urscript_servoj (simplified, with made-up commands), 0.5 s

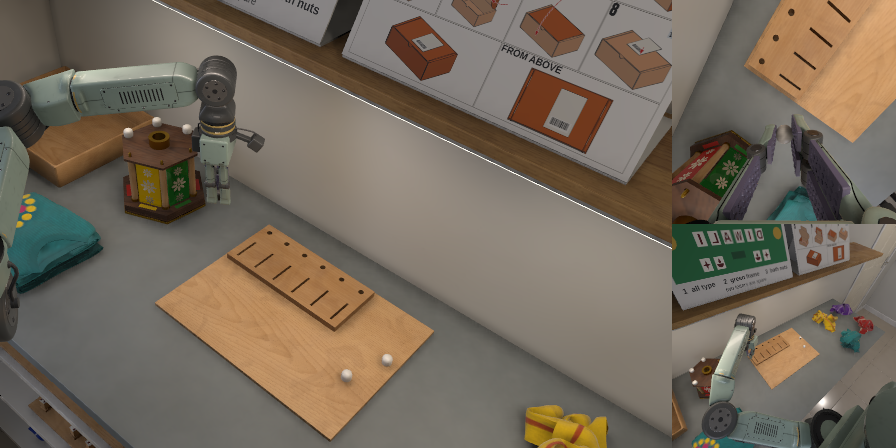R joints -50 106 78 97 73 99 7, 727 -4 158, 0 0 -100, -83 -55 0, 17. Torso joints 610. Base. Camera -28 -775 1025, 63 41 -66, 61 -79 9
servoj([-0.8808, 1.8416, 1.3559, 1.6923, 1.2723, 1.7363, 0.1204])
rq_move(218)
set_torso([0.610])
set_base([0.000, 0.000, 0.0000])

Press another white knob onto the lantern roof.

servoj([-1.1260, 1.8651, 1.3125, 1.6588, 1.2464, 1.7894, 0.3794])
rq_move(239)
set_base([0.000, 0.000, 0.0001])
